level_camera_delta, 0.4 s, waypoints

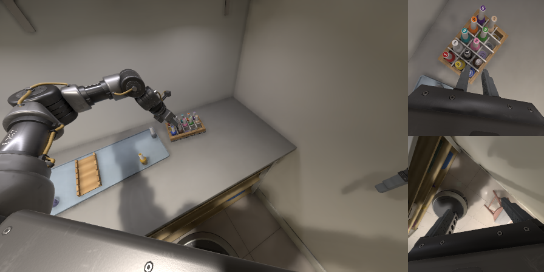R 565 385 140, 0 100 0, 98 0 -18, 110. L -164 487 541, 29 90 33, 74 0 -67, 27. Base. Head 10 48. Camera 613, 0 74 67, 100 0 0

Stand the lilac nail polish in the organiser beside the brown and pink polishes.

R499499500500500500500 L381499405500478500503 B500500500 E500500
